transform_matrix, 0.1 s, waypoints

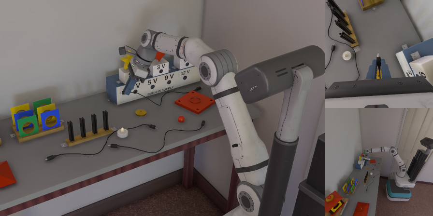R 716 40 847, 18 40 -90, 91 -41 0, 11. Camera -496 824 1696, 66 -52 -54, -61 -79 2
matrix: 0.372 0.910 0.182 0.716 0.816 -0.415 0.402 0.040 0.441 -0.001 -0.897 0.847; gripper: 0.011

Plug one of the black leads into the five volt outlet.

matrix: 0.505 0.829 0.241 0.703 0.745 -0.560 0.363 0.012 0.436 -0.004 -0.900 0.858; gripper: 0.000
